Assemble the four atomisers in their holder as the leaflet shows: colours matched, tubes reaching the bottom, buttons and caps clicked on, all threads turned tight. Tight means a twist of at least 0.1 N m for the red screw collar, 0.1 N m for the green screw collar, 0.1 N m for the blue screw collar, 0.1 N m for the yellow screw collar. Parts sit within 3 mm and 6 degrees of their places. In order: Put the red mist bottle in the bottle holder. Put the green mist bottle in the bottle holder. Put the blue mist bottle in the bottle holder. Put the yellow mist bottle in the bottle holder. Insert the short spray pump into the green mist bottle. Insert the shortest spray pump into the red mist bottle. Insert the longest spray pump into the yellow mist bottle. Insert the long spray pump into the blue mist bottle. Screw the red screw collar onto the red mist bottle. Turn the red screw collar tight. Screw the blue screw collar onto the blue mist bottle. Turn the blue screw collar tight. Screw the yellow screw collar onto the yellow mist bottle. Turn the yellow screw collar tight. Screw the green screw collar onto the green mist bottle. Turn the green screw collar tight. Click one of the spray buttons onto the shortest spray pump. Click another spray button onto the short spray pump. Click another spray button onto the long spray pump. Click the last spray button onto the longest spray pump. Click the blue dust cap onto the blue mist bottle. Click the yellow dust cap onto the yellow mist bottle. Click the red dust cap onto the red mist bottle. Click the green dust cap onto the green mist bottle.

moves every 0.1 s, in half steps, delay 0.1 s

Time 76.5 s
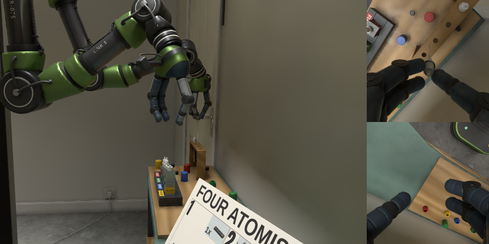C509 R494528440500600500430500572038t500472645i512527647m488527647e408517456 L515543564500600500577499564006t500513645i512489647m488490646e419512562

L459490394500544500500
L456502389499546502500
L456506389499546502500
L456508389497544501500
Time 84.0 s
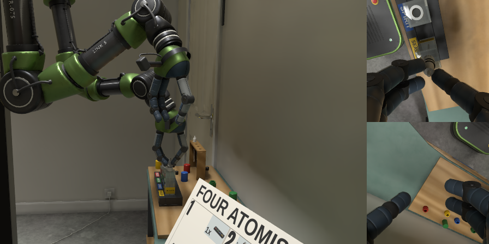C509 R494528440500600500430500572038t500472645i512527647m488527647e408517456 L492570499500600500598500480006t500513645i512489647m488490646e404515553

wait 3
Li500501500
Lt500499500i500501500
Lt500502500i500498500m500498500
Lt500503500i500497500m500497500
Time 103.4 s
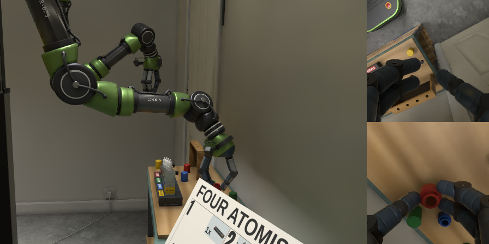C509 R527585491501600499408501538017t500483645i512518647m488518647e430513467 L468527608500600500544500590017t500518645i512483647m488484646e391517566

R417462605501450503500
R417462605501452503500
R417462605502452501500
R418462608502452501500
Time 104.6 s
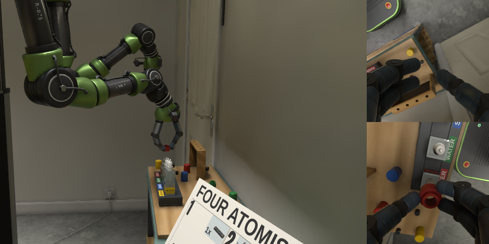C509 R487570544500600499411500455017t500483645i512518647m488517647e416515470 L468527609500600500544500590017t500518645i512483647m488484646e391517566

hold
Rm500496499
hold
hold
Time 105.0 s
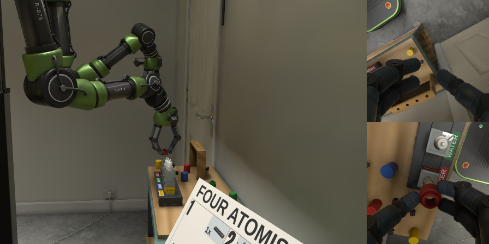C509 R486573545500600500412500452018t500483645i512518646m488517646e416515470 L468527608500600500544500590017t500518645i512483647m488484646e391517566

hold
R503500499 B498500500
R508500501 B495500500
R516498501 B492500500
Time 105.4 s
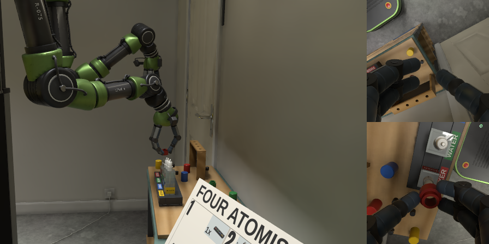C509 R486573545500600500412500452018t500483645i512518646m488518647e416515470 L468527608500600500544500590017t500518645i512483647m488484646e391517566

R520496502 B489500500
R527498502 B487500500
R528498503 B487500500
R530498504 B487500500
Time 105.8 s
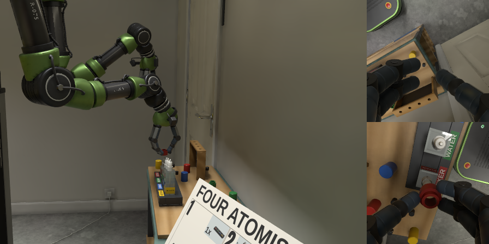C509 R485573545500600500412500452018t500483645i512518646m488518647e414515471 L464527608500600500544500590017t500518645i512483647m488484646e386517566

R528500503 B489500500
R523498501 B491500500
R515500501 B495500500
hold
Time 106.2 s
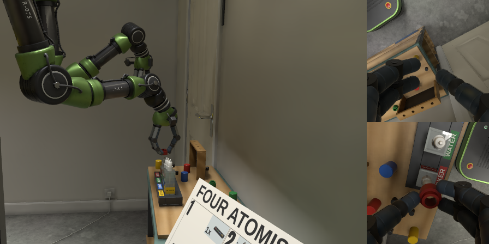C509 R485573545500600500412500452018t500483645i512518646m488518647e412514473 L458527607500600500544500590017t500518645i512483647m488484646e382517565

hold
hold
R499498497
hold
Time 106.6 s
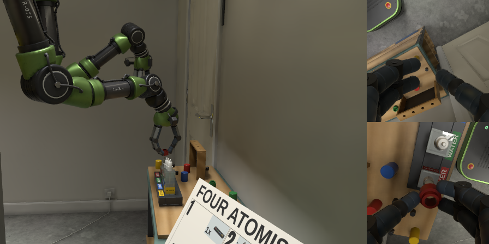C509 R486573545500600500412500452018t500483645i512518646m488518647e412514473 L458527607500600500544500590017t500518645i512483647m488484646e382517565

hold
hold
hold
hold
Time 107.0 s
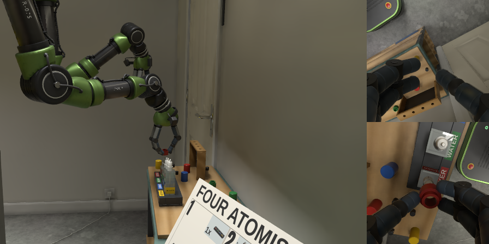C509 R486573545500600500412500452018t500483645i512518646m488518647e412514473 L458527607500600500544500590017t500518645i512483647m488484646e381517565

R500502500501500503500
R501506504503500505500
R499510504503500505500
R499514502
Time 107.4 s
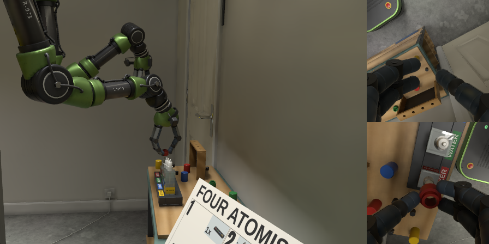C509 R486574546499600500412499452018t500483645i512518646m488518647e413513473 L458527607500600500544500590017t500518645i512483647m488484646e381517565

R498520499
R499524497
R497526497
R499526497
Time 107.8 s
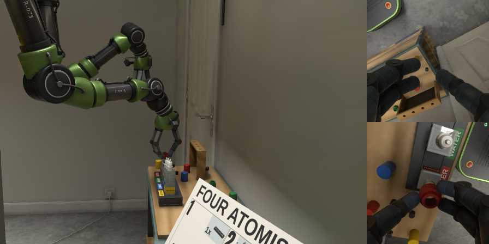C509 R486577546497600501412498452018t500483645i512518646m488518647e413513474 L458527607500600500544500590017t500518645i512483647m488484646e381517565

R499524497
R499518497
hold
R498504499
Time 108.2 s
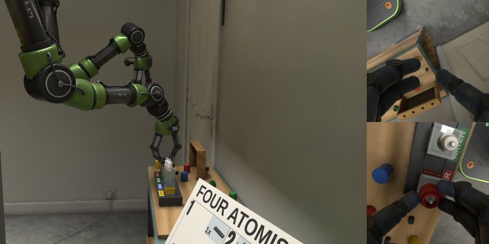C509 R486582546497600501412498452018t500483645i512518646m488518647e414513474 L458527607500600500544500590017t500518645i512483647m488484646e381517565

hold
hold
hold
Rt500505499m500494498
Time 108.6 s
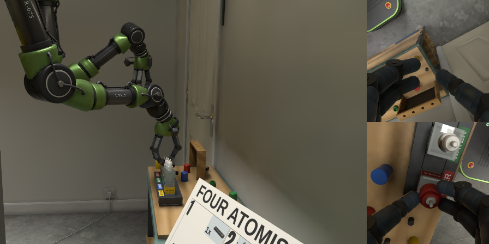C509 R486582546497600501412498452018t500483645i512518646m488518647e414513474 L458527607500600500544500590017t500518645i512483647m488484646e381517565

Rt500507498i500496499m500492497
R497498497500502500500
R497500497500516500500i500495499
R497500497499530497500m500493498
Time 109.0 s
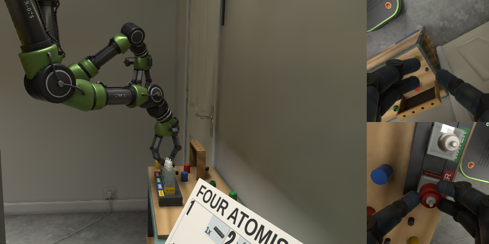C509 R486582546497600501412498453017t500483645i512518646m488517646e414513474 L458527607500600500544500590017t500518645i512483647m488484646e381517565

R499500497499542497500
R499502497499546497500
R499502497499546496500
R499502497499550496500t500506498i500497499m500494498
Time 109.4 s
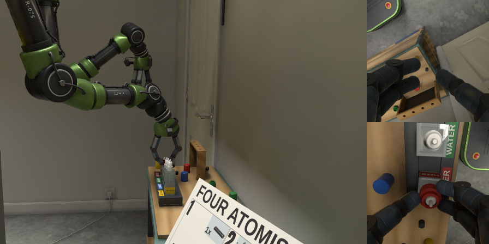C509 R486582546499600501403499475017t500483645i512517646m488517646e414513476 L458527607500600500544500590017t500518645i512483647m488484646e381517565

R499502497499570497500t500507498i500496499m500493498
R499502497498594499500
R499502497500612500500t500508497i500495498m500492497
R499502497500620500500
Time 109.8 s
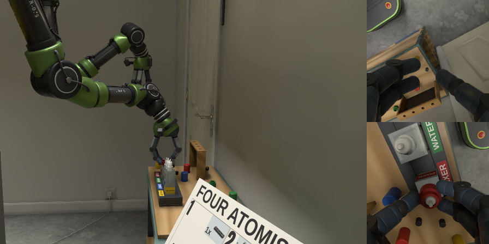C509 R486583546500600501402500519017t500483645i512517646m488517646e416511481 L458527607500600500544500590017t500518645i512483647m488484646e381517565

R497502497498622499500
R497500497497622501500t500509497i500494499
R497500497497622501500t500510497m500492498
R497500497499622502500t500510496i500494498
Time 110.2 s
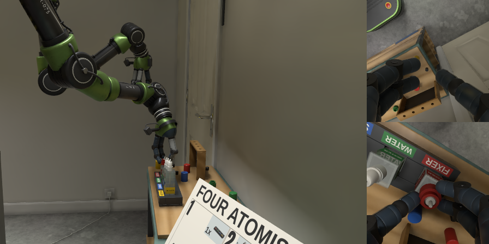C509 R486583546501600501439499579016t500483645i512517646m488516646e423505491 L458527607500600500544500590017t500518645i512483647m488484646e381517565

R497502497499622502500
R497500497499622502500m500491497
R497500497499622502500t500509497
R497500497499622502500i500493498
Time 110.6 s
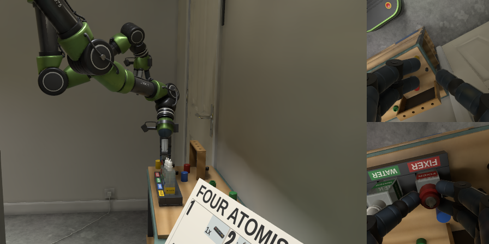C509 R486583546501600501507499600016t500484645i512517646m488516646e433496501 L458527607500600500544500590017t500518645i512483647m488484646e381517565

R497500497501622503500
R497500497501622503500
R497500497501622503500
R496500499501622503500
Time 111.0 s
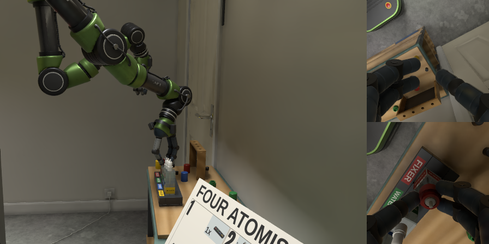C509 R486583546502600500571499570016t500483645i512517646m488516646e442488503 L458527607500600500544500590017t500518645i512483647m488484646e381517565

R496500499503622503500
R496502499504622501500
R496502499504622501500
R498500499504622501500
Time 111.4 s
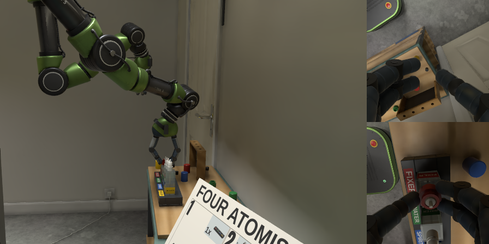C509 R486583546501600499599499515016t500483645i512517646m488516646e443493496 L458527607500600500544500590017t500518645i512483647m488484646e381517565

R498500499504622501500
R498502499504622501500
R498502499504624499500
R498500499503624499500
